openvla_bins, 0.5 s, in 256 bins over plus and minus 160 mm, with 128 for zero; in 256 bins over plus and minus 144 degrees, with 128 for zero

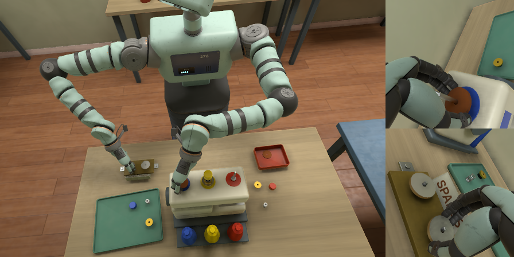R -274 162 958, 5 55 83, 56 68 -48, 34, tips 13 16 104, 20 63 106, 5 62 106. L -34 173 711, 6 55 84, 44 -77 47, 34, tips 13 -16 104, 20 -63 105, 5 -62 106. Base. Camera 903, -6 -55 -83

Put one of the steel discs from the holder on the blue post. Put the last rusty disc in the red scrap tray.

127 121 119 128 128 128 54 128 133 127 127 125 128 128 125 127 127 121 118 128 128 128 56 128 126 128 129 130 128 128 129 127 128 128 128
